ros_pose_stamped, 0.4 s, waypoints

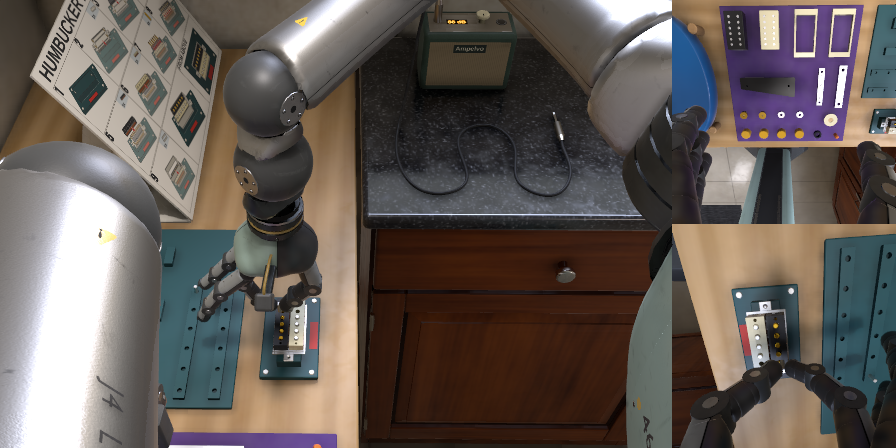R 433 -338 63, 5 0 -100, 99 9 5, 1, tips 0 -11 145, 23 87 140, 0 8 147, -23 91 139. L 485 -27 256, 0 0 -100, 0 -100 0, 126, tips 0 76 145, 23 -74 147, 0 -74 147, -23 -74 147. Base. Camera 311 150 769, 7 -66 -75, -100 -10 0
right_pose: {position: {x: 0.4328, y: -0.3384, z: 0.0635}, orientation: {x: 0.675, y: 0.738, z: 0.017, w: 0.016}}
right_gripper: {position: 0.0009}
right_thumb: {thumb_x: 0.0000, thumb_y: -0.0105, thumb_z: 0.1449}
right_index: {index_x: 0.0230, index_y: 0.0867, index_z: 0.1403}
right_middle: {middle_x: 0.0000, middle_y: 0.0081, middle_z: 0.1467}
right_ring: {ring_x: -0.0230, ring_y: 0.0910, ring_z: 0.1386}
left_pose: {position: {x: 0.4853, y: -0.0273, z: 0.2560}, orientation: {x: -1.000, y: 0.000, z: 0.001, w: 0.001}}
left_gripper: {position: 0.1261}
left_thumb: {thumb_x: 0.0000, thumb_y: 0.0757, thumb_z: 0.1449}
left_index: {index_x: 0.0230, index_y: -0.0741, index_z: 0.1465}
left_middle: {middle_x: 0.0000, middle_y: -0.0741, middle_z: 0.1465}
left_ring: {ring_x: -0.0230, ring_y: -0.0741, ring_z: 0.1465}
base: {forward: 0.0000, left: 0.0000, turn_left: 0.000}

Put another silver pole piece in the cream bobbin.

right_pose: {position: {x: 0.4122, y: -0.3436, z: 0.0588}, orientation: {x: 0.675, y: 0.738, z: 0.014, w: 0.013}}
right_gripper: {position: 0.0000}
right_thumb: {thumb_x: 0.0000, thumb_y: -0.0068, thumb_z: 0.1433}
right_index: {index_x: 0.0230, index_y: 0.0864, index_z: 0.1405}
right_middle: {middle_x: 0.0000, middle_y: 0.0016, middle_z: 0.1436}
right_ring: {ring_x: -0.0230, ring_y: 0.0938, ring_z: 0.1365}
left_pose: {position: {x: 0.4845, y: -0.0278, z: 0.2563}, orientation: {x: -1.000, y: 0.000, z: 0.001, w: 0.001}}
base: {forward: -0.0001, left: 0.0001, turn_left: 0.001}
